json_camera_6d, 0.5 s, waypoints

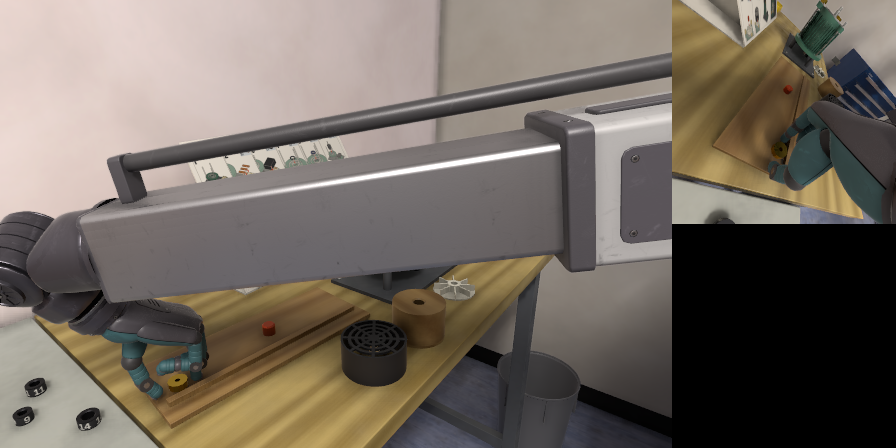R -198 193 537, 4 94 33, 80 -23 56, 16, tips 15 23 122, 15 72 123, 7 36 86, -9 31 78, -18 32 70. Base. Camera 1194, -4 -94 -33
{"arm": {"position": [-0.198, 0.193, 0.537], "rotation": [-0.598, -0.237, 0.765, 0.800, -0.227, 0.555], "gripper": 0.016, "thumb": [0.015, 0.023, 0.122], "index": [0.015, 0.072, 0.123], "middle": [0.007, 0.036, 0.086], "ring": [-0.009, 0.031, 0.078], "little": [-0.018, 0.032, 0.070]}, "base": [0.000, 0.000, 0.000]}

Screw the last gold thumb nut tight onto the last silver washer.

{"arm": {"position": [-0.198, 0.193, 0.537], "rotation": [-0.598, -0.237, 0.766, 0.800, -0.227, 0.555], "gripper": 0.007, "thumb": [0.015, 0.030, 0.122], "index": [0.015, 0.067, 0.123], "middle": [0.007, 0.036, 0.086], "ring": [-0.009, 0.031, 0.078], "little": [-0.018, 0.032, 0.070]}, "base": [0.000, 0.000, 0.000]}
